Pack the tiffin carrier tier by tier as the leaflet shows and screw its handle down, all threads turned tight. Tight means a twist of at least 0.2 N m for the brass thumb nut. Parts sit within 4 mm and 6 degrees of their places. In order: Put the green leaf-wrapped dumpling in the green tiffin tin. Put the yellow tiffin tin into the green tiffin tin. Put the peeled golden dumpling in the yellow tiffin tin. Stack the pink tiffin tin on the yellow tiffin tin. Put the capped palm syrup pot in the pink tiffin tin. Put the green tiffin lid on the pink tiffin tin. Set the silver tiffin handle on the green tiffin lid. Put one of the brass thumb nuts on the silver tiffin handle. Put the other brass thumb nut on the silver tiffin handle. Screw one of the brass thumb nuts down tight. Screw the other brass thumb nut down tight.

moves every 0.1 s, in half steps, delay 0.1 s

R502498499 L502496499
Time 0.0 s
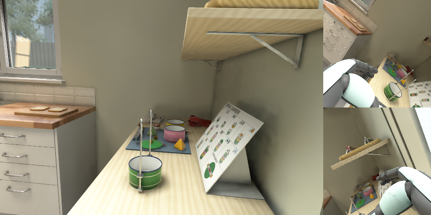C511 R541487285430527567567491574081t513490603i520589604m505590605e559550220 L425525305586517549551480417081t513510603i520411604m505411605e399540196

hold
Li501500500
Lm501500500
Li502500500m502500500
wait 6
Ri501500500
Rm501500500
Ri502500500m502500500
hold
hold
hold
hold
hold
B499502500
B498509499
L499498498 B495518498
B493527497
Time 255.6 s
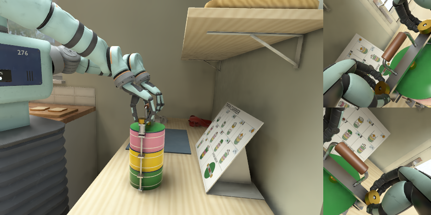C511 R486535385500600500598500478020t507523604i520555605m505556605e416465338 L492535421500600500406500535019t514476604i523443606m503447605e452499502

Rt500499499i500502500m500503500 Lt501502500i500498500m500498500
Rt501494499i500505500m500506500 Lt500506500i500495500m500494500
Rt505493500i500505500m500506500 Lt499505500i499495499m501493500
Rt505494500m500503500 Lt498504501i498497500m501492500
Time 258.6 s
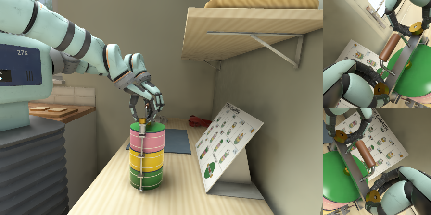C511 R485536386500600500598500519018t512525604i519555604m504557605e415471327 L492535421500600500412500547018t513475604i520445605m505444605e451499503

R497496499500530500500 L497496499500502500500t502477491i498511497m500512495
R497496499500530500500 Lt502479492
R497496499499532498500 L497496499500502500500t501482493i498509497m500510496
R497496499497532499500t507526489 L497496499502504499500t501483494
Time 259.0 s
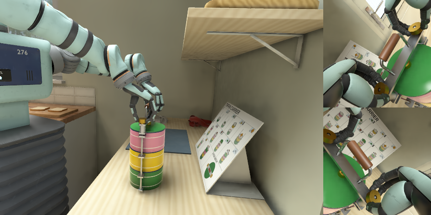C511 R485536386500600501600500498017t510526604i521554604m504556604e415467332 L492535421500600500412500548018t513475604i520445605m505444605e450499503

R497496497498532501500
R497494497500532500500t510526489 L497496499499502498500t501481493
R497494497500532500500 L497496499499504498500t501478492i498511496m499512495
R495496498500528500500t512526489i496488496m500487495 Lt501480493i499510497m499511496
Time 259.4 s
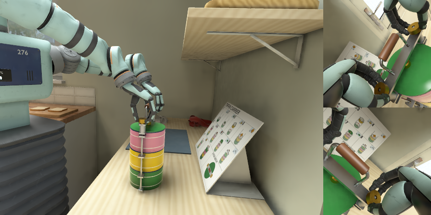C511 R486536386500600500597500474017t507526603i522554604m504556604e416465338 L492535421500600500413500550018t514475604i520445605m506444605e450499504

R496496500499518498500 Lt500483494i499509497m499510496
Rt514526489
hold
hold
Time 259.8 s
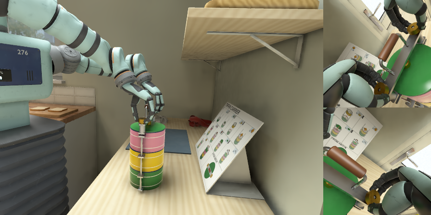C511 R485536386501600500592499461017t507526603i521554605m505555604e416464342 L492535421500600500414500551018t513475604i520446605m504444605e450499504

Rt515527488 L496496500
hold
R498496501
hold
R496496501t516527488i497487495
Lt501480492i498509497m500511495
Rt517527487 Lt501479492i498510497m500512495
R498496501500500500500
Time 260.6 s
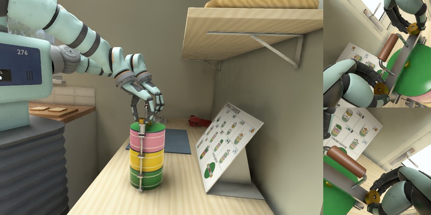C511 R485536386500600500592499462017t508525603i520554605m505555604e416464342 L492535421500600500414500551018t513475604i520446605m504444605e450499504

R498496501500492500500 L496496500500498500500
R498496501500484500500t513522492i498490497m500491497 L497496499500494500500t501484495i499508498m500509497
R497496499500480500500t505508498i499496499m500497499 L497496497500494500500t500494499i500503500m500503499
R497496499500480500500t499499500i500501500m500501500 L495496498500494500500t501500500i500499500m500499500
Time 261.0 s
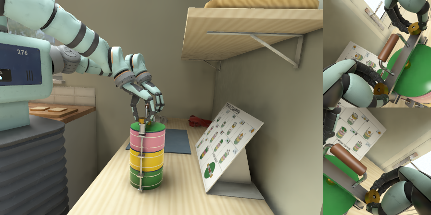C511 R486535386500600499595499470018t509525604i520555605m505555604e416465340 L492535421500600500413500549018t512475604i520446605m504444605e450499504

R496496501500488500500t499499500i500501500m500502500 Lt501501500
Rt499499500i500502500m500502500 Lt501501500i500498500m500499500
Rt500498500i500502500m500503500 Lt500502500i500498500m500498500
Rt501494500i500505500m500505500 Lt500504500i500495500m500496500
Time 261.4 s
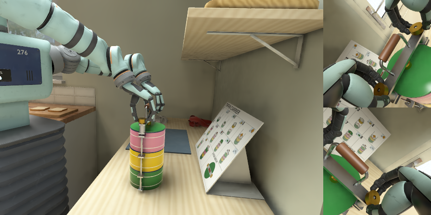C511 R486535386500600499597500477022t508522604i520557605m505557605e416465338 L492535421500600500412500547022t512477604i520443605m504442605e451499503

Rt503493500m500506500 Lm500496500
Rt504496500i500503500m500504500 Lm500498500
Rm500500501 Lt500502500
Lt500502500m501501500
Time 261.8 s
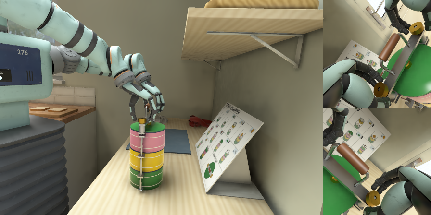C511 R485535386500600499597500477033t511517604i520561605m505563605e416465338 L492535421500600500412500547030t512481604i520439605m504438606e451499503

Rm500499500
Rt501500501
Lm501500500
hold
R497498499502492499500
R497498499501454502500 L498496501
R497496499500420500500e491530435 L498496501
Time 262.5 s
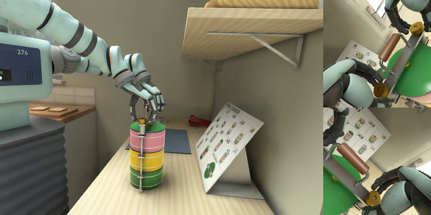C511 R486535386500600500598500480032t512517605i520561605m505562605e416466337 L492535421500600500412500547031t512482604i520439605m506439605e451499503

R497496497502440499500
R497496499502478499500 L497498499
hold
hold
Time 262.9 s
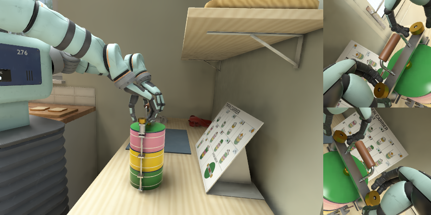C511 R486535386500600500598500519032t512517605i520561605m505562605e415470328 L492535421500600500412500547031t512482604i520439605m506439605e450499504

hold
Rt500504499i500498500m500498500 Lt501498501i500502500m500503500
Rt500506499i500492500m500492500 Lt501496501i500505500m500506500
Ri500493500m500490500
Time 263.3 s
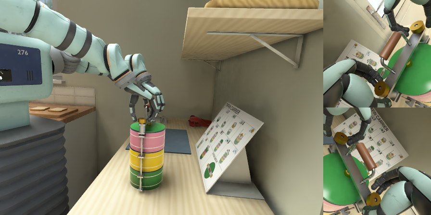C511 R486535387500600500598500519032t513517605i520561605m505562605e415470328 L492536422500600500412500547031t512482604i520439605m506439605e450499504

Rt500504500i500496500m500496500 Lt500495500i500505500m500506500
Rt500499500 Lt500494500i500499500m500500499
Rt501510498i499496499m500496498 Lt500497499i500502500m500503499
Rt502521493i498491497m500490496 L496496500t501487496i499507498m499508497
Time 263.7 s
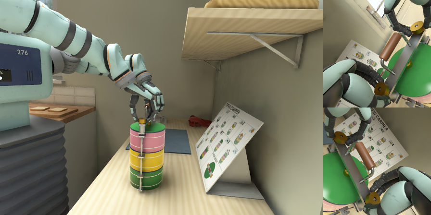C511 R486535386500600500598500519022t513521604i520555605m505556605e415470328 L492536421500600500412500547022t513478605i520443606m506443606e450499504

Rt503528489i498487495m499486494 Lt502478491i498514496m499514495
R497498499500502500500t503526490i498489496 Lt503473489i498516495m499516493
R497496499500514500500t503526490i499489497m499485494 L497496499500502500500
R497496497500526500500 Lt502474489m500516493
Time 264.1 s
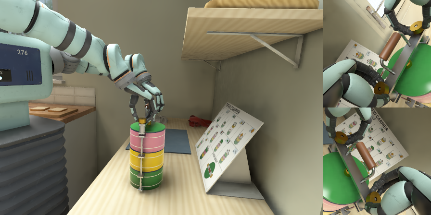C511 R486535386500600500598500518017t512524604i520552604m504556605e415470328 L492536421500600500412500547018t513475604i521444605m505444605e450499504

R497496497500530500500 L496494500500502500500i497514495
R497496497499530498500m500484493 L496494500500504500500t502473488
R497498497499532498500
R496496495500532500500 L495496498500502500500
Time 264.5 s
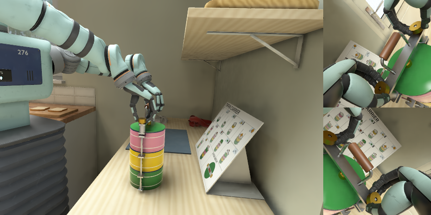C511 R486535387500600500600500498017t509524604i520550604m505556605e415467332 L492536421500600500413500549018t514475604i521444605m506445605e450499504

R496496495500532500500t509524491i498494497m499484493 L496496500500502500500
R497496497500532500500t510523492m499484494 L497496499500504500500t501474489m498515494
R497496497498532501500t511522492i498495498m499485494
R497496497498530501500t512522492 L496496500502502499500
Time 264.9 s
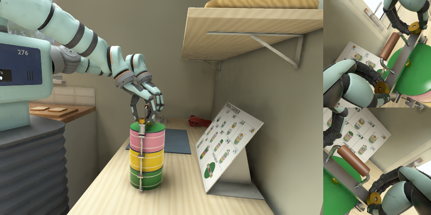C511 R486535387500600501597500475017t507524604i521550604m506557606e416465338 L492536421500600500414500551018t514475604i521444605m506444605e450499504

R494496496500520500500t506522492i498493498m498482493 Lt500476490m500513494
Rt503521492m498481492
hold
Rt495515494i499496499m500488495 L496496501500500500500
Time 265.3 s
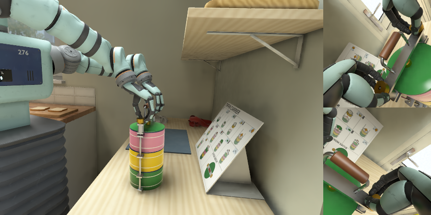C511 R486535387500600500592500461004t520532602i519544603m504553605e417465343 L492535421500600500414500552017t514474604i521443605m504446605e450499504

Rt494505498i500496499m501497500
Rt494500501i500497500m501501502
R496498501500498500500t494496502i500499500m501503502
R496498500500490500500t494495502i500499500m500503502 L497496503502496499500
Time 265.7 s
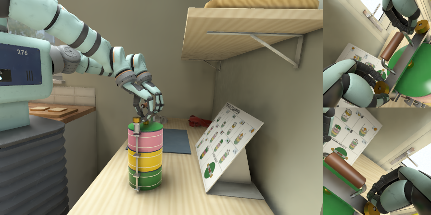C511 R486535386500600500592500460000t520539600i519547604m505543602e417465343 L492535421500600500415500552017t513474604i521444605m504446605e450499504

R495500498500480500500t494495502i500502500m500505502 L499496503502494499500t501481493i497512496m500510496
R495500498500476500500t494493502i500504500m500506501 L499496503502492499500t500493498i499504499m500503499
R494500496500478500500t494491503m500505501 L499496503500492500500t500501500i500499500m500499500
R495500498500486500500t494483503i501510501m500510501 Li500499500m500499500
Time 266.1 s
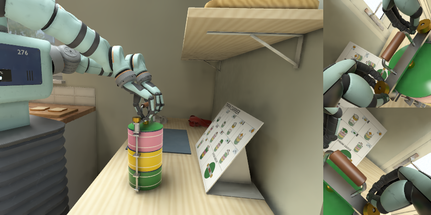C511 R486535386500600500596500471000t519537601i519549604m505548604e416465340 L492535421500600500413500549018t513474604i522443605m504445605e450499504

R494500500t494480503i501512501m500512501 Lt500502500i499500500m500498500
Rt496479502 Lt500503500i499500500m500497500
Rt496483501 Lt500508500i499496500m500494500
Rt497487500 Li499495499m501495500
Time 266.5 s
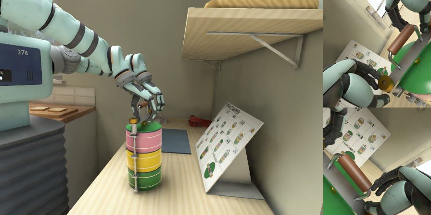C511 R486535387500600500597500477027t514521604i520560605m505560605e416466338 L492535422500600500412500547022t513476604i521440606m504444605e450499504

Rt499499500
Rt501505500 Li499500500
L497498499i500502500
hold
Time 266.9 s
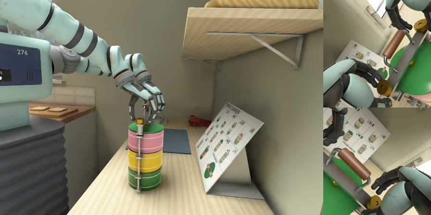C511 R486535386500600500597500477037t512512605i520562605m505562605e416466338 L492535421500600500412500547033t513483604i520436605m505439605e450499504

Li500502500
Rt500501500
hold
hold
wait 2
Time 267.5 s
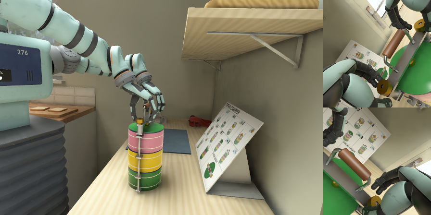C511 R486535386500600500597500477033t512516605i520562605m505562605e416466338 L492535421500600500412500547032t513483604i520439605m505439605e450499504

R497498497
hold
hold
hold
R491496493500490500500 L493496492502510499500
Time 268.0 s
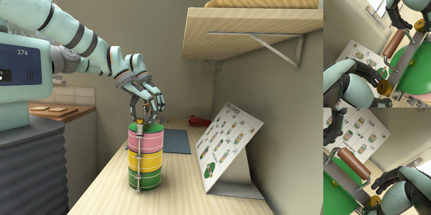C511 R486535386500600500597500477033t512516605i520562605m505562605e416466337 L492535421500600500412500547032t513483604i520439605m505439605e450499504

R485496489500478500500e495496474 L491496486500518500500
R488496492500470500500 L492496490500518500500
R494498496500466500500 L494496496500516500500
R497498497500478500500 L497496499
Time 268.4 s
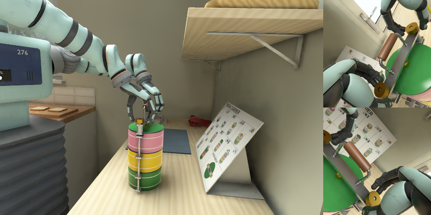C511 R484535385500600500600500494033t512516605i520562605m505562605e415465333 L491535420500600500418500557032t513483604i520439605m505439605e450499504

hold
L498496501499500498500
hold
hold
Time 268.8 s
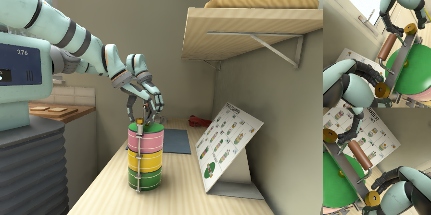C511 R484535385500600500600500501033t512516605i520562605m505562605e415467330 L491535420500600500419500559032t513483604i520439605m505439605e450499504

Rt500503500i500497500m500497500 L495498498t500498500i500502500m500502500
Rt500509500i500495500m500492500 Lt500493500i500508500m500505500
Rt500505500i500495500m500495500 Lt500490500i500504500
Rt500505500i500495500m500495500 L497496499t500497500i500505500m500505500
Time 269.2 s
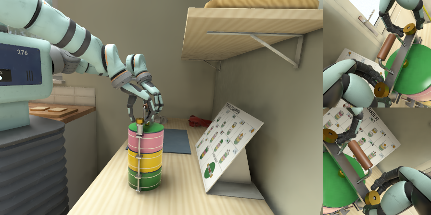C511 R484535384500600500600500501025t512521605i520559605m505557605e415467330 L491535420500600500419500559025t513480604i520443605m505442605e450500504

Rt500499500i500495500m500499500 Li499500500m500505500
Rt500504499i499498499m500498499 Lt500496499i499503499m500502499
Rt501514496i499495498m500494497 Lt501484495i499508498m500507497
Rt502522493i498492497m500490496 Lt502475491i499512496m500510495
R496496500
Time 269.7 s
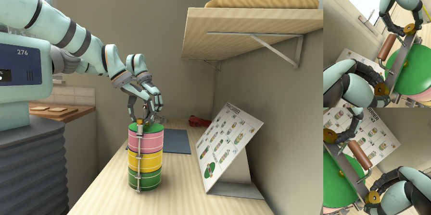C511 R484536385500600500600500501020t512522604i520555605m505555605e415467330 L491535420500600500419500559019t513476604i520445605m505444605e450500504

R496496500499512498500i499491498 L497496499500502500500t502476491i498512496m499511495
R497496499500524500500 L497496499m499512495
R498496501500528500500 L497496499500502500500t502476490
R498496501500530500500t504520493 L497496499500504500500t502475490i498512496
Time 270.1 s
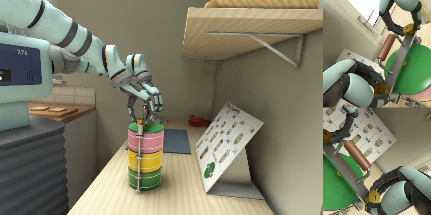C511 R484536385500600500599500489019t511524604i520555605m506555605e415466332 L491535420500600500420500560018t513475604i520446605m505445605e450500504

R497496499500530500500t505522492i498490497m499489496 Lm500512495
R497496499499528498500t507525490i498490496m499488495 L497496499502502499500t502475490i498513496m500513495
R497496499499528498500t508527489i498488496m499487494 L497496499502504499500t502474489
R497496499500530500500t509527489m499486494
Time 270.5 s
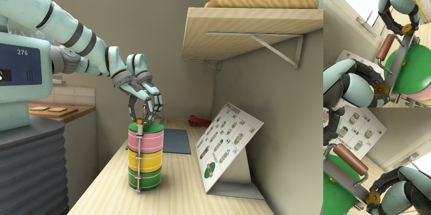C511 R484536385500600500595500468018t508524604i520553605m505555605e416464338 L491535420500600500421500562018t514475604i520445605m505445605e450500504

R497496499500530500500t511527489 L497496499500502500500
R497494499500528500500t512527489i497489496 L497496499500502500500
R497494499500518500500
Rt515526490i497490497m499487495
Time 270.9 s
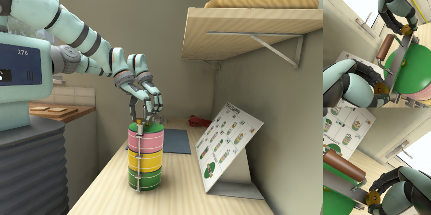C511 R484536385500600500586500449017t505525603i521552605m505555605e416463344 L491535420500600500422500563018t514475604i520445605m505445605e450500504

hold
Rt516524491i498491497m500488495
R497496497500500500500t517523492i498492497m500489496
R497496497500492500500t517522492m500490496 L496496500500498500500
R497496499500484500500t513516495i498494498m499492497 L496496500500496500500t500480493i499510497m500510496
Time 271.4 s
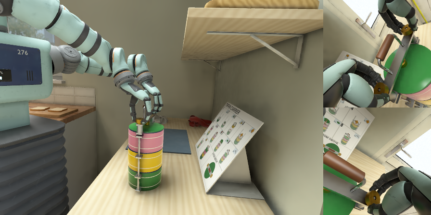C511 R484536385500600500586500449017t506524604i520553605m505555605e416463345 L491535420500600500422500563018t514475604i520445605m505445605e450500504

R497496499500480500500t503506499i499498499m500497499 L496496500500494500500t500493498i500504499m500504499
R498496501500480500500t498500500i500499500m500501500 L496496500500494500500t500501500i500499500m500499500
R498496501502488499500t498499500i500501500m500502500 L497496499500496500500t501501500
Rt499499499i500502500m500503500 Lt501502500i499498500m500499500
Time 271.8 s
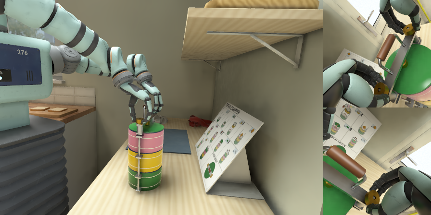C511 R484535384500600500592500462020t507522604i520554605m505555605e416464340 L491535420500600500420500560020t513476604i520445605m505443605e450499504

R496496500500500500500t499498499i500503500m500503500 Lt501502500i500498500m500498500
Rt501494499i500505500m500506500 Lt500505500i500495500m500495500
Rt504494500i500505500m500504500 Lt499505500i500495500m500495500
Rt505497501i500504500 Li500497500m500497500
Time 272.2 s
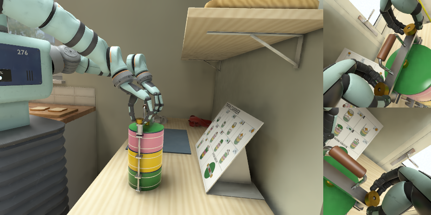C511 R484535385500600500593500463026t506520603i520557605m505559605e416464340 L491535420500600500420500559025t514479604i520442605m505441605e450499504

Rt505499501 Lm501500500
Rt503501501
hold
hold
R492474495500494496500t501495500i499506500m500506500 L498472505499500498500t500506501i500494500m500494500
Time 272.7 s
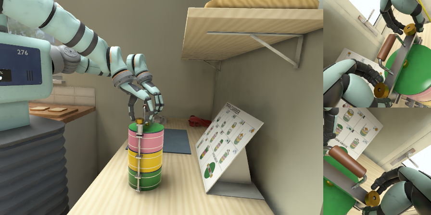C511 R484535385500600500593500463032t512517605i521561605m505561605e416464340 L491535420500600500420500559032t513483604i520438605m506438605e450499504

R483452489499490492500t501491500i499510500m500509500 L502444512499500496500t500509501i500491500m500491500
R471442479498484488500 L508430522495500493500
R458442469498478484500i500505500e465450441 L513428536493500492500t500505500e479468529
R450448463499474481500 L519430544492500490500
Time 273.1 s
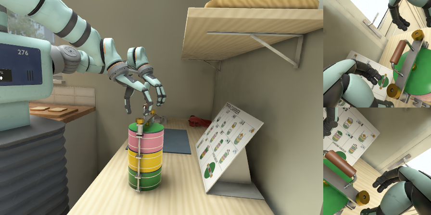C511 R481527382506600499595494470046t513510605i520569605m505569605e413457334 L493526423503600498420503559046t513490605i520431605m506431605e448494507

R447454462499474481500 L523434549493502488500
R449460461499474481500 L527440554493502488500
R449466461497474482500 L528446558491500488500
R447470462497472482500 L524458553491500488500
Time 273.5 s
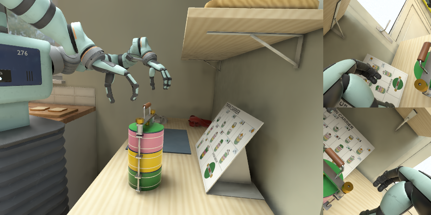C511 R471517374521598501597479490050t513508605i520571605m505570605e403450317 L499512434511599492421514560049t513492605i520430605m506430605e441486515

R449474461499472481500 L518470542492500490500
R451480461500474483500 L509484524
R454484464498476484500
R466488472499480485500
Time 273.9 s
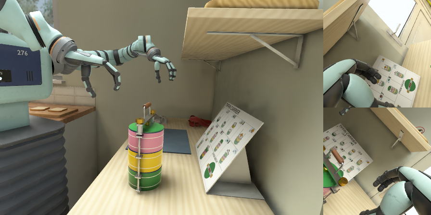C511 R461512367535594506593465510050t513508605i520571605m505570605e390451300 L503505443517598486422522559050t513492605i520430605m506430605e433479520

R476494481500486489500
R486498490500492496500
L498496501499500498500
hold
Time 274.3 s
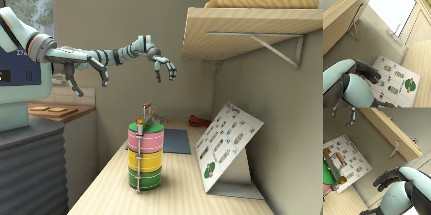C511 R456510362541591510588458520050t513508605i520571605m505570605e383455292 L503505442517598486422522559050t513492605i520430605m506430605e433479520

hold
hold
hold
hold
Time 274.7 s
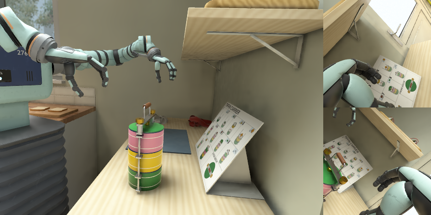C511 R456510363541591510588458520050t513508605i520571605m505570605e382455292 L504505443518597486422523559050t513492605i520430605m506430605e433479520

hold
hold
hold
hold
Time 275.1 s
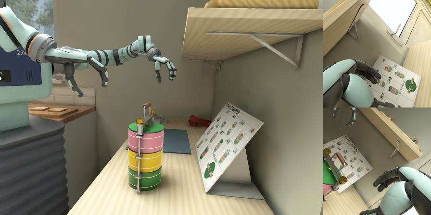C511 R456510362541591510588458520050t513508605i520571605m505570605e382455292 L504505443518597486422523559050t513492605i520430605m506430605e433479520

hold
hold
hold
hold
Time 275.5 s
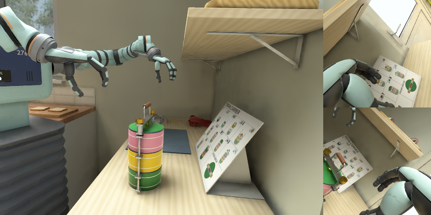C511 R456510362541591510588458520050t513508605i520571605m505570605e382455292 L504505443518597486422523559050t513492605i520430605m506430605e433479520

done
